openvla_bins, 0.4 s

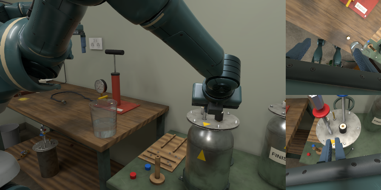R 202 41 558, 21 40 89, 96 7 -25, 10. L -347 -224 937, 0 96 29, 95 9 -31, 110. Base. Camera 1231, 0 -96 -29

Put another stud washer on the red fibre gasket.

193 134 150 127 154 135 0 128 128 128 128 128 128 255 128 128 128
